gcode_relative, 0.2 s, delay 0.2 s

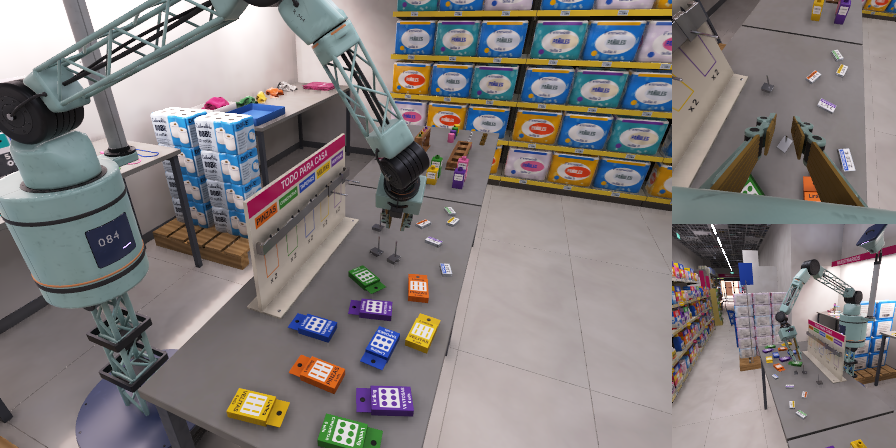R 815 449 989, -17 58 -79, 98 16 -9, 32. Base. Camera 1067 -562 1574, -36 79 -50, 91 41 -1

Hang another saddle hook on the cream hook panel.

G91 G1 X0.2 Y-0.4 Z-0.5
